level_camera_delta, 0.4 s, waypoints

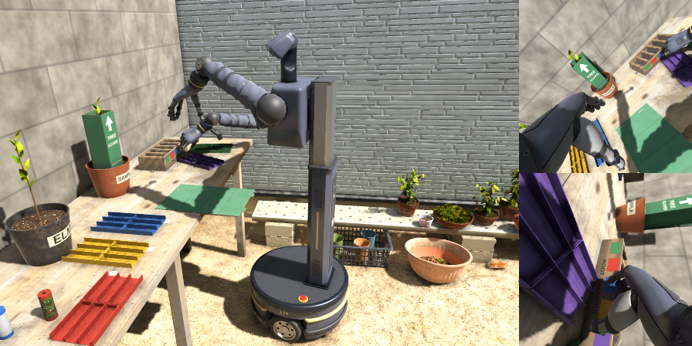R -420 629 1879, -53 75 40, -60 0 -80, 50, tips 15 2 125, 15 91 126, 6 43 74, -10 40 66, -22 39 60. L -282 337 1376, 0 100 0, 93 0 -38, 96, tips 15 12 123, 21 -106 124, 4 -106 125, -13 -107 122, -28 -104 102. Base. Camera 688, -1 39 92, 100 4 0

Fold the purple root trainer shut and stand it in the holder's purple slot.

R496535500500500500479t500516500i500487499m500500500r500500500l501500500 L501500500 B500500500
